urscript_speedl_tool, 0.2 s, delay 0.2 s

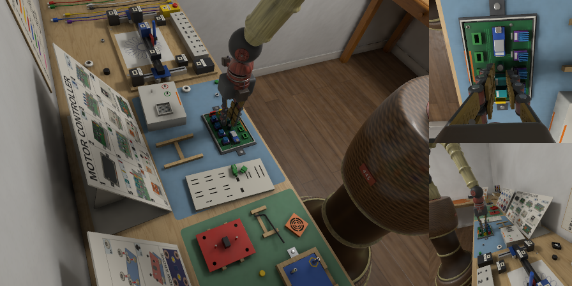R 116 712 607, -1 100 1, -92 -1 -39, 17. Base. Camera 755, 8 81 58, 99 -10 0

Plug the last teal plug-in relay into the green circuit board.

speedl(in_tool([0.000, 0.000, 0.000, 0.00, 0.00, 0.00]), a=5)
rq_move(192)
set_base([0.000, 0.000, 0.00])
